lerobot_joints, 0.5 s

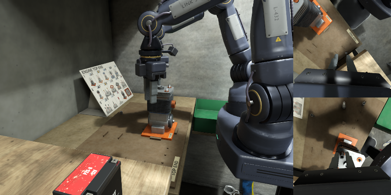R joints -32 30 -11 92 -15 66 -87, 461 -85 1035, 0 -1 -100, -90 -43 0, 21. L joints -70 33 -78 106 14 65 33, 406 189 1051, 1 0 -100, -70 71 -1, 26. Torso joints 529. Base. Camera 242 742 1242, 29 -91 -31, -95 -30 -1
{"right_j1.pos": -31.5, "right_j2.pos": 30.4, "right_j3.pos": -11.3, "right_j4.pos": 91.9, "right_j5.pos": -14.6, "right_j6.pos": 66.3, "right_j7.pos": -87.4, "right_grip.pos": 19, "left_j1.pos": -69.9, "left_j2.pos": 33.4, "left_j3.pos": -78.4, "left_j4.pos": 105.5, "left_j5.pos": 14.4, "left_j6.pos": 65.0, "left_j7.pos": 32.8, "left_grip.pos": 24, "t1.pos": 529.1, "forward.pos": 0.0, "left.pos": 0.0, "turn_left.pos": 0.0}

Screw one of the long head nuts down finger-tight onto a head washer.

{"right_j1.pos": -31.3, "right_j2.pos": 30.3, "right_j3.pos": -11.1, "right_j4.pos": 91.9, "right_j5.pos": -14.6, "right_j6.pos": 66.4, "right_j7.pos": -89.0, "right_grip.pos": 0, "left_j1.pos": -70.0, "left_j2.pos": 33.4, "left_j3.pos": -78.5, "left_j4.pos": 105.6, "left_j5.pos": 14.4, "left_j6.pos": 64.9, "left_j7.pos": 32.9, "left_grip.pos": 24, "t1.pos": 529.2, "forward.pos": 0.1, "left.pos": 0.0, "turn_left.pos": 0.0}
